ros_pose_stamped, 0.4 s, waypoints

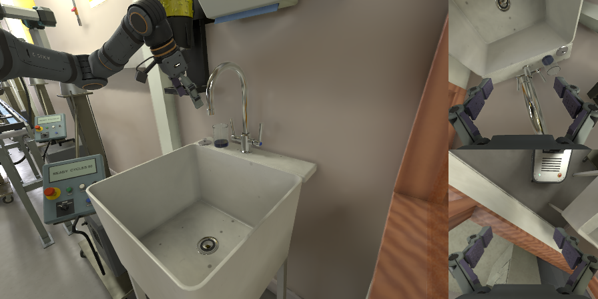R 308 -302 1219, 0 0 -100, 0 100 0, 106. L 452 468 1120, 22 39 -89, -62 76 18, 106. Camera 631 -144 1227, -13 91 -40, 99 12 -6
right_pose: {position: {x: 0.3080, y: -0.3024, z: 1.2189}, orientation: {x: 0.000, y: -1.000, z: 0.000, w: 0.001}}
right_gripper: {position: 0.1059}
left_pose: {position: {x: 0.4520, y: 0.4679, z: 1.1204}, orientation: {x: -0.309, y: 0.923, z: 0.155, w: 0.170}}
left_gripper: {position: 0.1060}

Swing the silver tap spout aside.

right_pose: {position: {x: 0.3076, y: -0.3024, z: 1.2190}, orientation: {x: 0.000, y: -1.000, z: 0.000, w: 0.001}}
left_pose: {position: {x: 0.4722, y: 0.4720, z: 1.0935}, orientation: {x: -0.464, y: 0.817, z: 0.171, w: 0.296}}
